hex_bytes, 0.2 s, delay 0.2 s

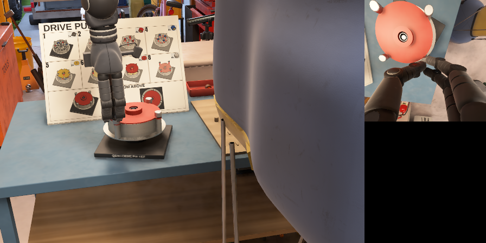R -178 416 961, 1 100 0, 30 0 -95, 0, tips 0 -9 175, 15 10 177, -15 6 177. Camera 534, -1 42 91, 100 2 0

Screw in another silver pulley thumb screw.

8087D48017ED804CD7FFF80080F7FE8007F27F88007F07FD
